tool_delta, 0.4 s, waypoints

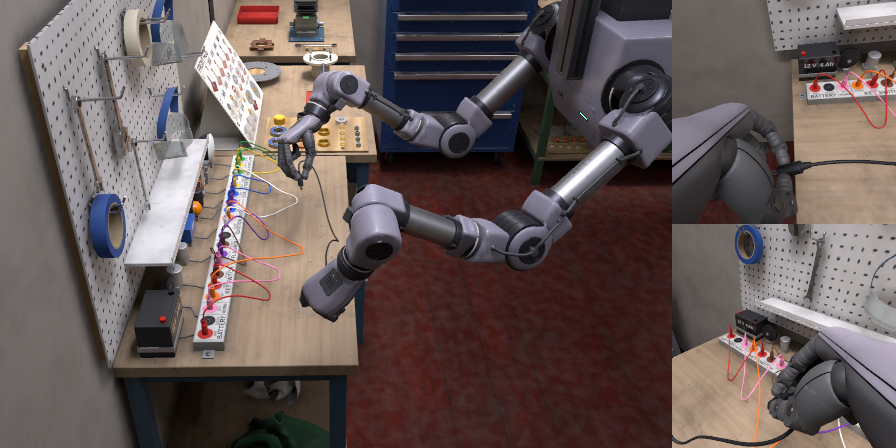R -80 805 1392, 11 87 -49, -94 -7 -33, 3, tips 15 37 124, 21 55 125, 5 55 125, -12 43 55, -28 40 51. L -9 836 976, 12 88 46, 89 -30 34, 1, tips 15 -34 108, 22 -56 109, 5 -44 63, -12 -43 56, -28 -40 51. Base. Camera 1000, 0 56 83, 100 0 0

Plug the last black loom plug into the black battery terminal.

R500500500500500500497t502519493i499491497m500492496r500500500l500499500 L500500500500500500499t502494498i500505497m500500501r500500500l500500501 B507513501
